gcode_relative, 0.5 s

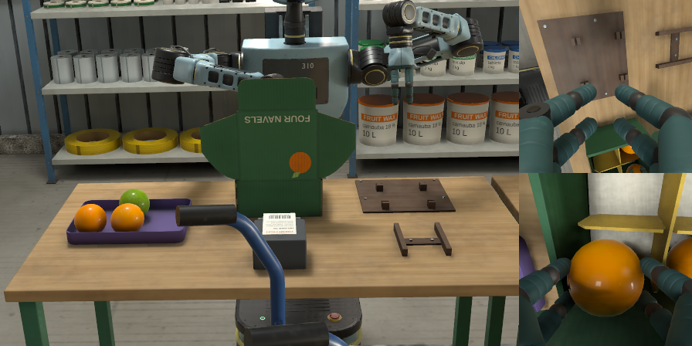R 471 -108 114, 12 -19 -98, 0 98 -19, 60, tips 19 -38 130, 19 39 131, -19 38 131, -19 -38 131. L 376 276 271, 24 3 -97, 96 -15 23, 16, tips 19 16 131, 19 -16 131, -19 -16 131, -19 16 131. Base. Camera 2220 -49 792, -93 -3 -36, -2 100 -3

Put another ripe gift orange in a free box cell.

T1 G91 G1 X-0.5 Y0.6 Z-23.3 A0.0 B0.0 C0.0 S45.4
T2 G91 G1 X0.0 Y0.0 Z0.0 A0.0 B0.0 C0.0 S16.4
